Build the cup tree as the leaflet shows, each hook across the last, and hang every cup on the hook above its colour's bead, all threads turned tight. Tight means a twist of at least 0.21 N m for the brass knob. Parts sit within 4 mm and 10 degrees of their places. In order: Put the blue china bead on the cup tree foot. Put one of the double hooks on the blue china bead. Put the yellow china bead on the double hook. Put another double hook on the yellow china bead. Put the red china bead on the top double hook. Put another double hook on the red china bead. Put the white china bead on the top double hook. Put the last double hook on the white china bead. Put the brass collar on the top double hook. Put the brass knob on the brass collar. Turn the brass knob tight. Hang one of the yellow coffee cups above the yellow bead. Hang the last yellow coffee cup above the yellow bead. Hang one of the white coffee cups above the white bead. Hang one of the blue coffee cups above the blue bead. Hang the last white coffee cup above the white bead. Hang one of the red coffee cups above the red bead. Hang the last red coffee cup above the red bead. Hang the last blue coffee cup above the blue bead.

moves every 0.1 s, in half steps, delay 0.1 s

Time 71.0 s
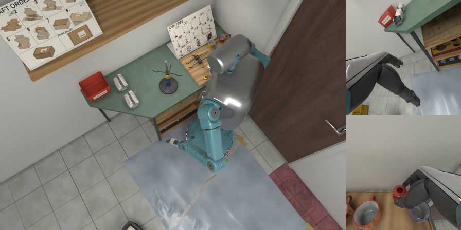C569 R618924568491586550598500518019t515522624i515569625m507544563e643862488 L488946360500600500589500454096t515512623i521394624m504394625e549852309

R417446503494462499500e513480530
R412446501494462499500e506484537
R406448500494462499500e497486543
R403448500492460498500e492488549
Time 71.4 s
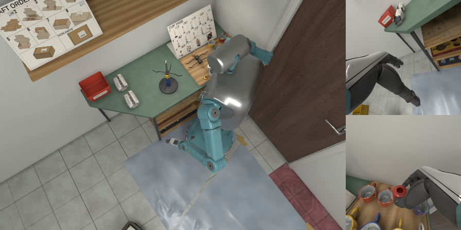C569 R600913568480588542590499544019t515522624i515569625m507544563e644858495 L488946360500600500589500454096t515512623i521394624m504394625e549852309

R401448499493462500500e485492553
R401450497493462500500e479494555
R400450495493462500500e473494557
R399450493493462500500t502513497m500501500e467492558
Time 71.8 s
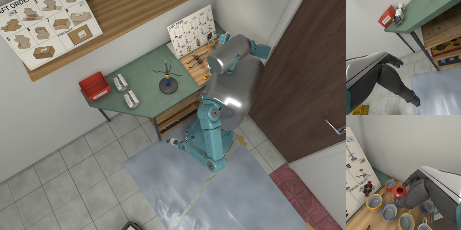C569 R579903567470591530574502567019t515522624i515569625m507544563e640857506 L488946360500600500589500454096t515512623i521394624m504394625e549852309

R400450490494464502500e463492559
R400450488492462503500e458492560
R400452483492462503500e454492557
R400452480492462503500
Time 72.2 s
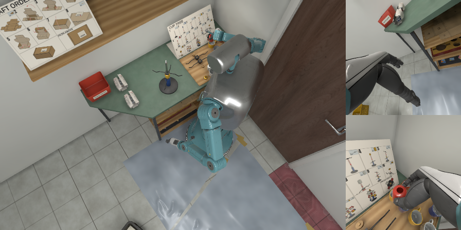C569 R558892564464592517553506585020t516523624i515570625m507545563e631856519 L488946360500600500589500454096t515512623i521394624m504394625e549852309

R402452477492462503500
R406452472492462503500
R409454465492460503500
R411454461493460504500
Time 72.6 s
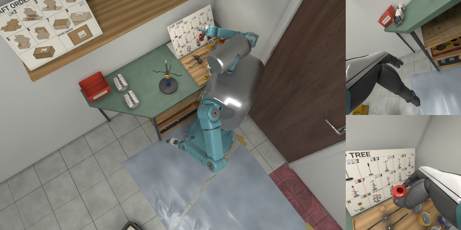C569 R537883558460592501528511595020t516523624i515570625m507545563e619854528 L488946360500600500589500454096t515512623i521394624m504394625e549852309

R412454455493460507500e441494530
R416456450493462507500
R419456444493462507500
R420456438493462507500
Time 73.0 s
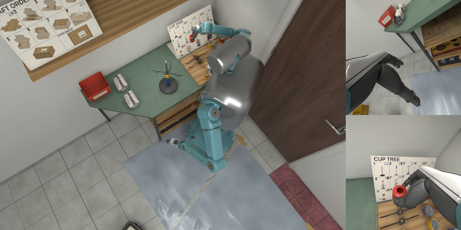C569 R519873548459590486500516599020t516523624i515570625m507545563e605854533 L488946360500600500589500454096t515512623i521394624m504394625e549852309

R424458433496462508500
R428458428497462509500
R433458422497464509500
R435458418499464510500
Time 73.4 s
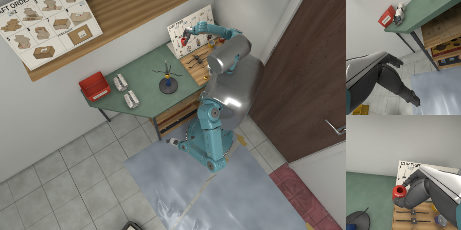C569 R504864533460587472472518594020t516523624i515570625m507545563e590856534 L488946360500600500589500454096t515512623i521394624m504394625e549852309

R438460414499466510500
R439460413501468512500
R444460413503468512500
R445458411506470513500e429492485
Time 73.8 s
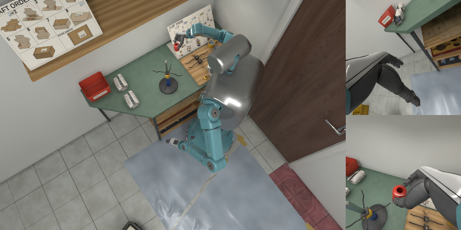C569 R491856514462585463449514585020t516523624i515570625m507545563e575856531 L488946360500600500589500454096t515512623i521394624m504394625e549852309

R446458413508470512500
R446460416509470510500
R454466428511474509500
R464474442510478508500
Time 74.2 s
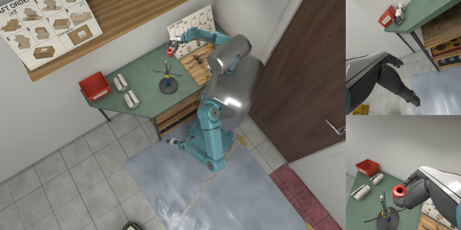C569 R480848496464584460431505573020t516523624i515570625m507545563e560853527 L488946360500600500589500454096t515512623i521394624m504394625e549852309

R475488459506486506500
R482500473
R491502487
hold
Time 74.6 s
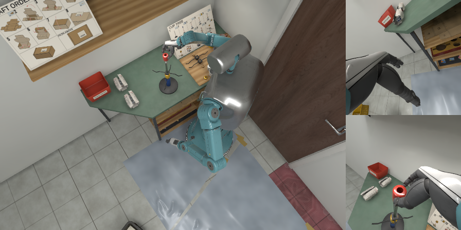C569 R475846488465585461426500567020t516523624i515570625m507545563e555853524 L488946360500600500589500454096t515512623i521394624m504394625e549852309

hold
R501500502
hold
hold
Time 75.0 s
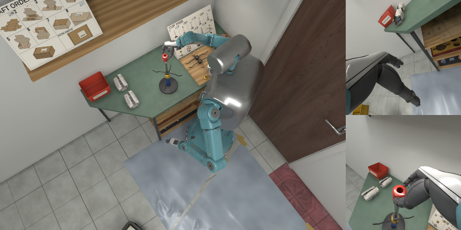C569 R475846488464585461426500567020t516523624i515570625m507545563e555853524 L488946360500600500589500454096t515512623i521394624m504394625e549852308

R503508501
R506518501
R506526501499502498500
R503528501
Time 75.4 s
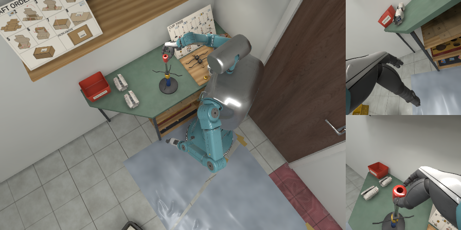C569 R475849488464585461426500567020t516523624i515570625m507545563e557855524 L488946360500600500589500454096t515512623i521394624m504394625e549852308

R500530500
R500530500
R500528500
R500532500
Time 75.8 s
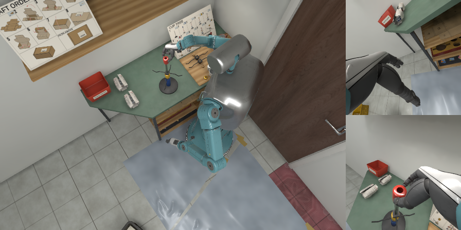C569 R475855488465585461426501568020t516523624i515570625m507545563e561858523 L488946360500600500589500454096t515512623i521394624m504394625e549852308

R500542500
R502556499
R502570499e541522496
R500582500
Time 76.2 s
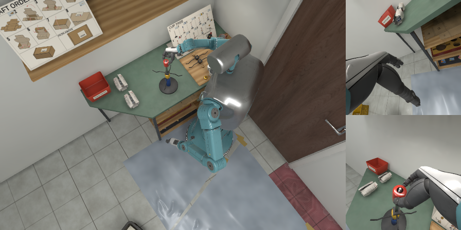C569 R475866488465585461426500568020t516523624i515570625m507545563e567862522 L488946360500600500589500454096t515512623i521394624m504394625e549852309

R500582500
R502576499
R503560501
R501544502
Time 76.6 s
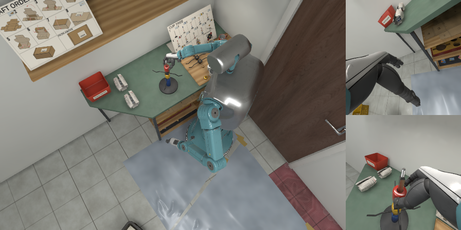C569 R475882488465585461426500568020t516523624i515570625m507545563e574866519 L488946360500600500589500454096t515512623i521394624m504394625e549852309

R500530500
R500520500
R502510499
hold
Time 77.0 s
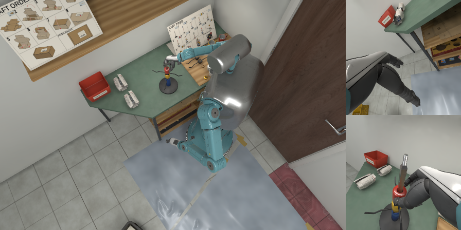C569 R475887488465585461426500568020t516523624i515570625m507545563e576867518 L488946360500600500589500454096t515512623i521394624m504394625e549852309

R500500500
hold
hold
Rt500506499i500493499
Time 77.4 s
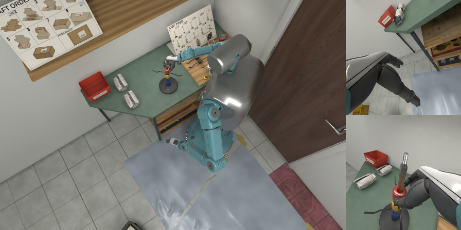C569 R475887488465585461426500568020t516523624i515570625m507545563e576867518 L488946360500600500589500454096t515512623i521394624m504394625e549852309

Rt501500500i500499500
Rt500499500i500501500
Rt500498500i500501500
Rt500498500i500502500
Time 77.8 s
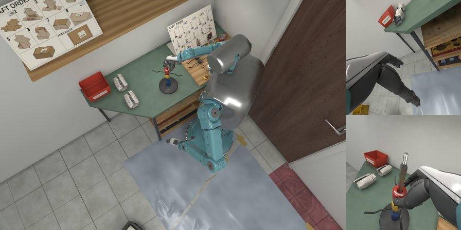C569 R475887488465585461426500568023t516521624i515572626m507545563e576867518 L488946360500600500589500454096t515512623i521394624m504394625e549852309

Rt500497500i500503500
hold
Ri501502500m500499505
Ri500501500m500498507
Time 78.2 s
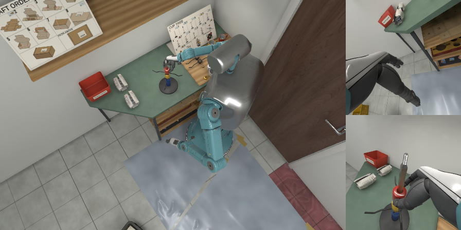C569 R475887488465585461426500568026t516518624i515575626m507545564e576867518 L488946360500600500589500454096t515512623i521394624m504394625e549852309

Rt499500500i500501500m500498508
R504494502t500496500i500505500m500500506
R508480509t499495500m500500504
R514466517i500504500
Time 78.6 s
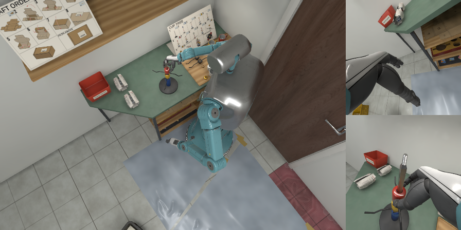C569 R476885489465585461426501568031t515515624i515578626m507543573e576867519 L488946360500600500589500454096t515512623i521394624m504394625e549852309

R519454521
R521450524500496500500t500504500i500497500e507474536
R522448526501490497500t500509499i500492499m500500499
R526462535500482493500t500502500i500498500m500500501
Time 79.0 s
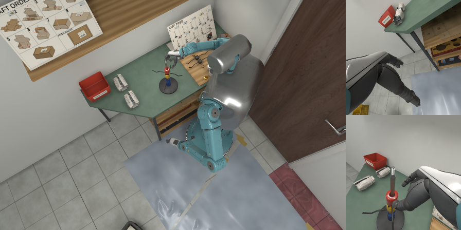C569 R481875494466585460424501565028t515517624i515576625m507543573e578862526 L488946360500600500589500454096t515512623i521394624m504394625e549852309

R536484546501474490500
R544514558499468488500i500502500
R552540564499464488500t500499500
R557556563498462489500
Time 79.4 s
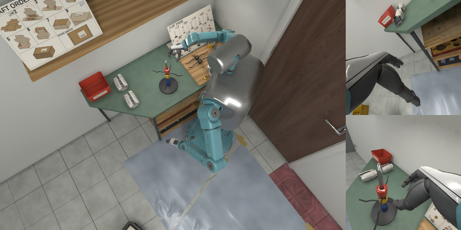C569 R490877505482587455412507547028t515517624i515576625m507543574e588853536 L488946360500600500589500454096t515512623i521394624m504394625e549852308

R560564564498462489500
R565566560499464491500
R570564557498464494500
R574562556498466497500
